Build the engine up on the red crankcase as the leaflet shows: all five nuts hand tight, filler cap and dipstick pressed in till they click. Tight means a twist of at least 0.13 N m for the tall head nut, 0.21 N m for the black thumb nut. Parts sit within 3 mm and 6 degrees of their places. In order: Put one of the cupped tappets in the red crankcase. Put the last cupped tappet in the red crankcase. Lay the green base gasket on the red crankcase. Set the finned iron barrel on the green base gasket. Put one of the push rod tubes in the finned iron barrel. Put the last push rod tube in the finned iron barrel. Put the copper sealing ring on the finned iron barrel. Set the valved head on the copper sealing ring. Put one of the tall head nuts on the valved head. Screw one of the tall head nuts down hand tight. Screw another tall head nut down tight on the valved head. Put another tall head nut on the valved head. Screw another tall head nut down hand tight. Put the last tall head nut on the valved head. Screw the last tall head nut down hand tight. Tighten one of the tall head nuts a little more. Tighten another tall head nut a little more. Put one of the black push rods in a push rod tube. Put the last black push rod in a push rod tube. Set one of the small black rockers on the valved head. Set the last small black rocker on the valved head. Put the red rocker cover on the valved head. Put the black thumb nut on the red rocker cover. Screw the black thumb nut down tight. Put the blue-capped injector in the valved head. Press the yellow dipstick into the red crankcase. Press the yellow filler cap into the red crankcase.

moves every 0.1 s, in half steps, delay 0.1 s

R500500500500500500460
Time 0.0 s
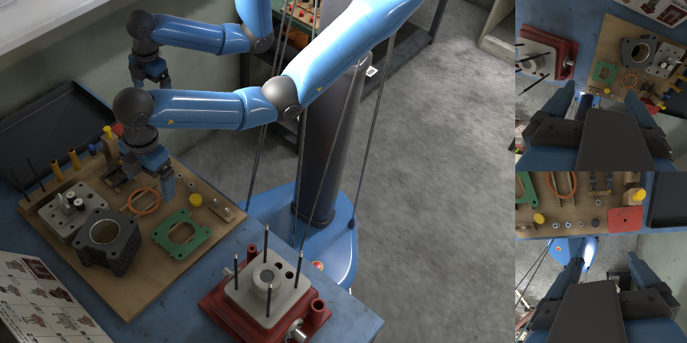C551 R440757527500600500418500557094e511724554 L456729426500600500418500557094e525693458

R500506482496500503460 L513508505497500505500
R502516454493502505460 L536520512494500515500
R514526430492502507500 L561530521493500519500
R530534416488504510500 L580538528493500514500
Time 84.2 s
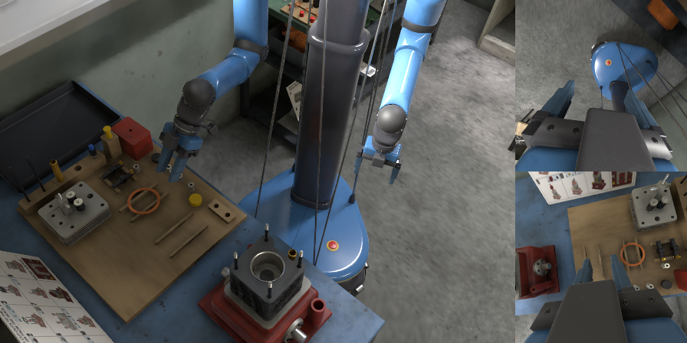C551 R450766464462582457426501567036e508738557 L599803496500600500406500535094e624719568

R399510533
R398510532
R398510532
R397510534
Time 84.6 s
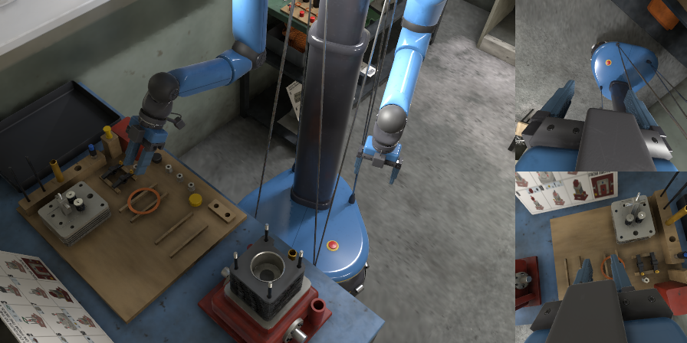C551 R427768471462582457426501567036e503739550 L599803496500600500406500535094e624719568

R398510535
R398510535
R399510533
R399510533
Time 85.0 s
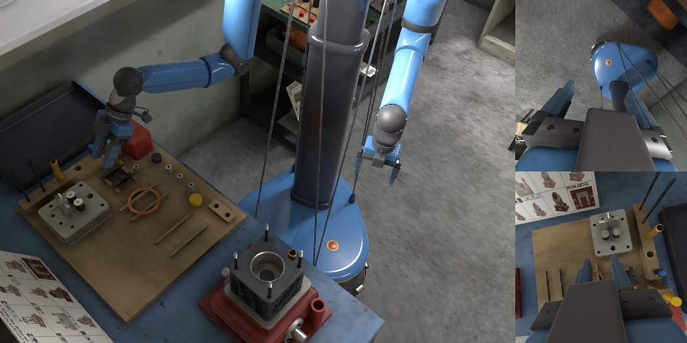C551 R405771478462582457426501567036e492737544 L599803496500600500406500535094e624719568

R398510535
R398510535
R399510533
R407514531
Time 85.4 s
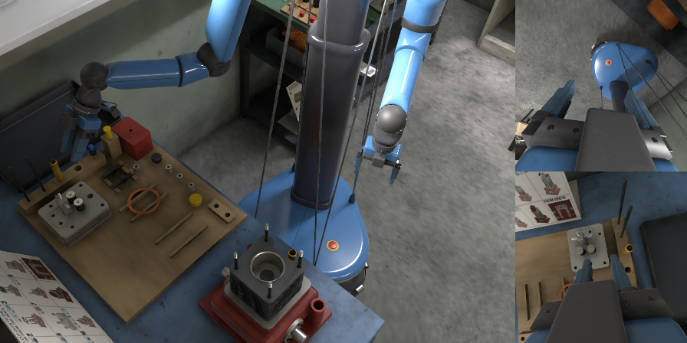C551 R382773485462582457426501567036e476733540 L599803496500600500406500535094e624719568

R434524522
R464532513
R487528504
R497518501
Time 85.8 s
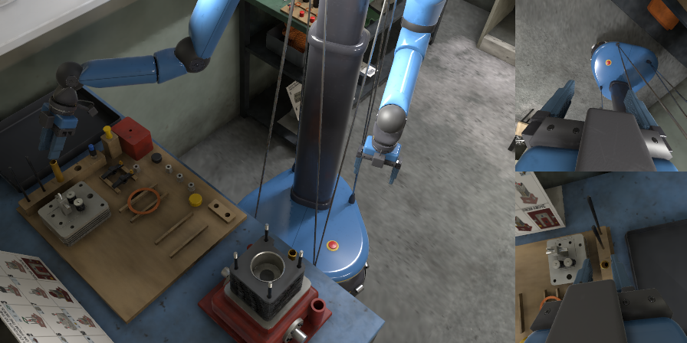C551 R369779489462582458426501568036e467730539 L599803496500600500406500535094e624719568

R503510499
R503506499500498500500
hold
hold
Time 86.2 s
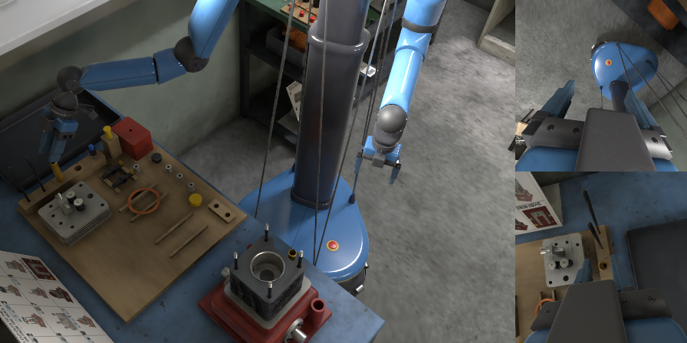C551 R369781489462582457426500567036e467730539 L599803496500600500406500535094e624719567

R500500500
hold
hold
R500516500
R500530500501502503500
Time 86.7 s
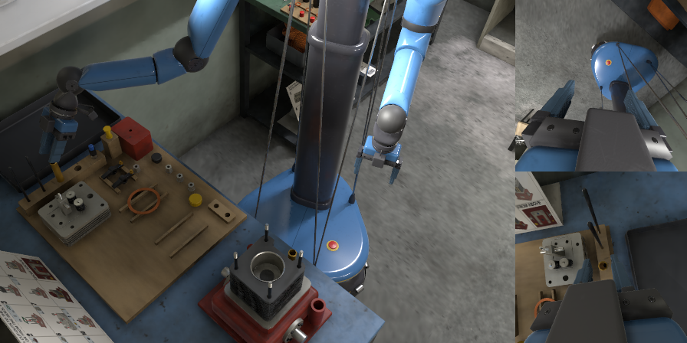C551 R369782489462582457426500567036e467730539 L599803496500600500406500535094e624719567

R500532500
R500526500
R500516500
hold
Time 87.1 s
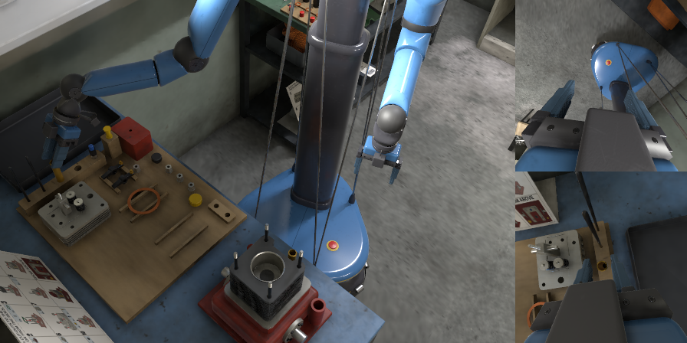C551 R369788489461582458426499568036e467730539 L599803496500600500406500535094e624719567

hold
R502498501500500500464
hold
hold
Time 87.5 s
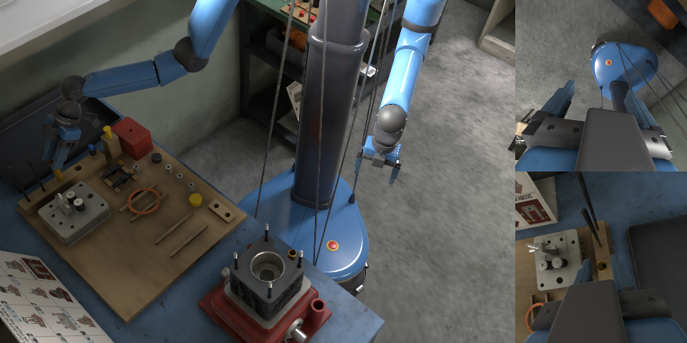C551 R369788489461582458426499568036e468730539 L599803496500600500406500535094e624719567

hold
hold
hold
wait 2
R500472500
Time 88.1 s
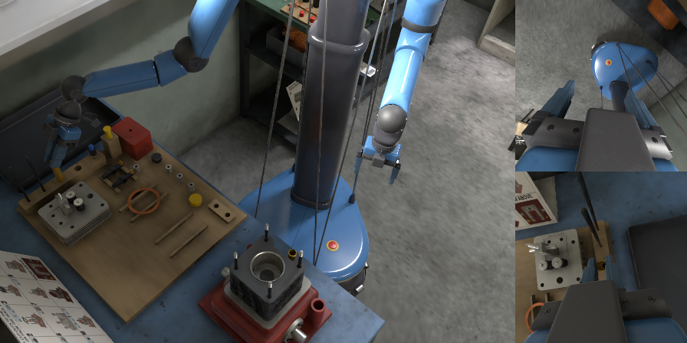C551 R369788489461582458426499568019e468730539 L599803496500600500406500535094e624719567

R500442500
R498420499
R501412498
R513406498497500501500
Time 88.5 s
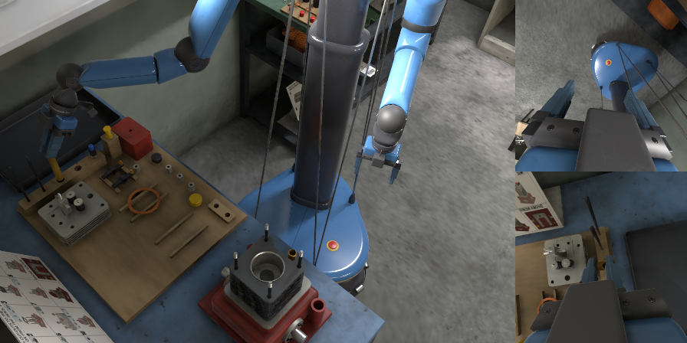C551 R369776489461582458426499568019e468730539 L599803496500600500406500535094e624719567

R530410495496500503500
R560432493
R587456489
R601472487499500502500
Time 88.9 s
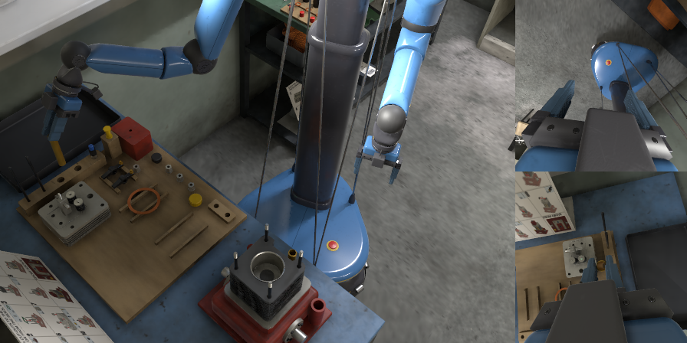C551 R382758488460581457427499568019e477734541 L599803496500600500406500535094e624719567

R606482487496500503500
R607488486495498504500
R605490485496498503500
R604494486496500503500
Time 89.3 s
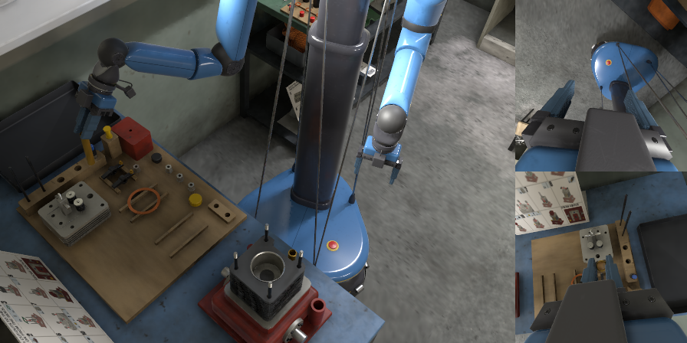C551 R402755486458579455426499568019e491737545 L599803495500600500406500535094e624719567

R606496487496500503500
R607496486
R606496487497498501500
R606500487496498503500
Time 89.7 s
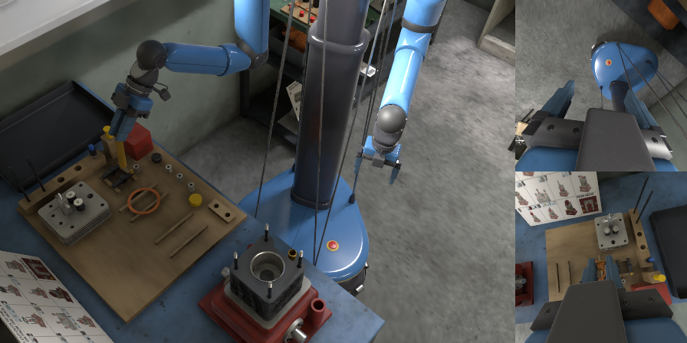C551 R428754483456577454427499568019e511738557 L599803495500600500406500535094e624719567

R605500485496500503500
R605500485497500501500
R603500484497498501500
R603498479496498503500
